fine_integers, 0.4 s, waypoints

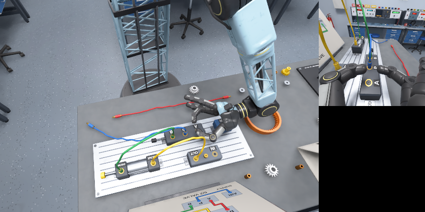R 672 -35 96, -15 -94 -30, -99 15 0, 24, tips 0 -25 158, 30 124 157, 0 23 160, -30 119 162. Base. Camera 906 -273 781, -48 18 -86, 37 93 -2
67206,-3541,9595,12953,-15084,9509,2432,0,-2489,15793,3034,12422,15710,0,2273,16019,-3034,11921,16179,0,0,0

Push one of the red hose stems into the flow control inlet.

64459,1966,9351,14594,-16990,7828,2444,0,-2523,15810,3034,12361,15749,0,2285,16011,-3034,12433,15653,-1,0,-1
